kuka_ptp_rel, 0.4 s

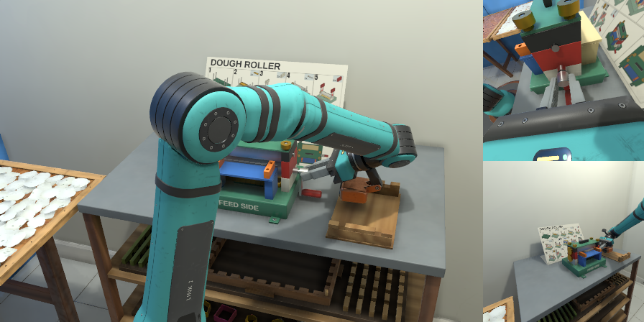R joints 55 9 111 49 102 47, 496 -332 84, 31 84 -45, 94 -34 0, 21. Base. Camera -545 -185 737, 86 1 -50, -2 -100 -5

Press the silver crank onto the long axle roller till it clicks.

PTP_REL {A1 -0.51, A2 -0.30, A3 0.44, A4 0.29, A5 -0.42, A6 0.19}
GRIP(10.2)
